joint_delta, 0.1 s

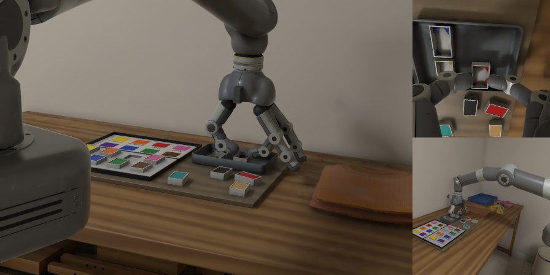R joints -22 72 -26 41 4 79 56, 813 172 38, 5 0 -100, 28 -96 1, 20, tips 0 -24 158, 30 111 167, 0 19 161, -30 113 167. Torso joints 745. Camera -237 -502 374, 78 58 -24, 60 -80 6

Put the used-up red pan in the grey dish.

R500506501498502495503497t500501499i500502499m500498499r500503498
